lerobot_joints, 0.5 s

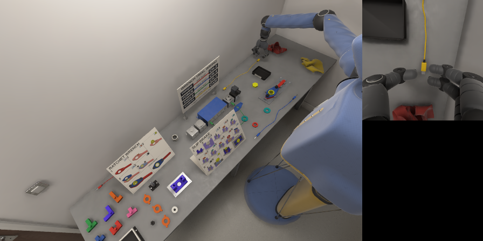R joints 81 50 -109 52 -65 11 96, 846 -704 869, 0 0 -100, 100 -2 0, 22, tips 0 -23 158, 15 22 160, -15 21 159. Torso joints 870. Base. Camera 128 716 2245, 46 -26 -85, -67 -72 -14
{"j1.pos": 80.8, "j2.pos": 50.5, "j3.pos": -109.2, "j4.pos": 52.2, "j5.pos": -64.9, "j6.pos": 10.6, "j7.pos": 96.1, "grip.pos": 14, "thumb_x.pos": 0.0, "thumb_y.pos": -22.8, "thumb_z.pos": 158.2, "index_x.pos": 15.2, "index_y.pos": 22.0, "index_z.pos": 160.0, "middle_x.pos": -15.2, "middle_y.pos": 21.2, "middle_z.pos": 159.5, "t1.pos": 869.6, "forward.pos": 0.0, "left.pos": 0.0, "turn_left.pos": 0.0}

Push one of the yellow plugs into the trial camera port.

{"j1.pos": 76.3, "j2.pos": 47.7, "j3.pos": -108.4, "j4.pos": 47.0, "j5.pos": -62.0, "j6.pos": 11.1, "j7.pos": 95.7, "grip.pos": 14, "thumb_x.pos": 0.0, "thumb_y.pos": -23.2, "thumb_z.pos": 158.5, "index_x.pos": 15.2, "index_y.pos": 22.1, "index_z.pos": 159.9, "middle_x.pos": -15.2, "middle_y.pos": 21.8, "middle_z.pos": 159.5, "t1.pos": 869.7, "forward.pos": 0.1, "left.pos": -0.1, "turn_left.pos": 0.0}
